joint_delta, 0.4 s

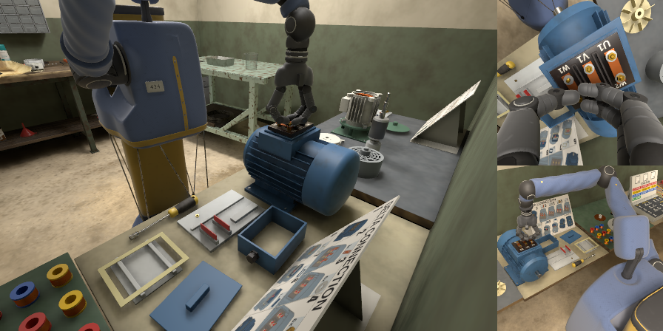R joints 121 7 -102 96 -79 30 115, 691 147 265, 0 0 -100, 44 90 0, 0, tips 0 -12 159, 15 6 158, -15 12 160. Torso joints 506. Camera 1154 -418 534, -65 57 -51, 65 76 2

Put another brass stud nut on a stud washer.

R510493484495516509886500t500504498i500501500m500492496
